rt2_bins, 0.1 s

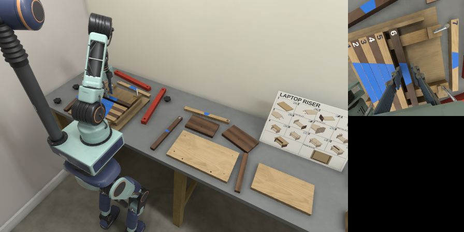R 394 259 91, 1 -1 -100, 100 0 1, 30. Base. Camera -433 -669 991, 64 35 -68, 49 -87 2

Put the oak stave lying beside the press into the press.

0 146 124 130 130 128 125 188 128 128 128
